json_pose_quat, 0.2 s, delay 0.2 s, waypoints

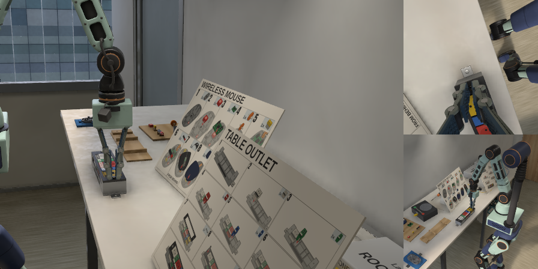R 347 -32 62, 0 0 -100, -99 12 0, 8. Base. Camera 142 -1212 502, 34 90 -27, 94 -34 3
{"arm": {"position": [0.347, -0.032, 0.062], "rotation": [0.001, -0.662, 0.750, -0.002], "gripper": 0.008}, "base": [0.000, 0.000, 0.000]}

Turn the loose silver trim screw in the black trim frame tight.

{"arm": {"position": [0.347, -0.032, 0.061], "rotation": [0.001, -0.262, 0.965, -0.003], "gripper": 0.000}, "base": [0.000, 0.001, 0.000]}
